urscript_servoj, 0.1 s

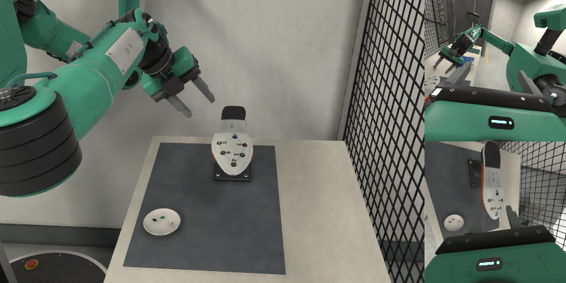R joints 100 26 -94 115 66 -72 173, 577 13 274, 52 25 -82, 82 12 56, 50. L joints 36 32 24 130 -46 91 -4, 338 248 483, -10 -99 -7, -99 10 11, 110. Torso joints 642. Camera 669 -768 713, -7 82 -56, 100 7 -1
servoj([1.7440, 0.4553, -1.6326, 2.0053, 1.1442, -1.2610, 3.0207]) # right
rq_move(139) # right
servoj([0.6214, 0.5514, 0.4202, 2.2648, -0.8027, 1.5890, -0.0618]) # left
rq_move(0) # left
set_torso([0.642])

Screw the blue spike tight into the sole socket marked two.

servoj([1.6792, 0.4793, -1.5462, 2.0533, 1.0787, -1.3295, 3.0282]) # right
servoj([0.6198, 0.5512, 0.4224, 2.2653, -0.8013, 1.5898, -0.0623]) # left
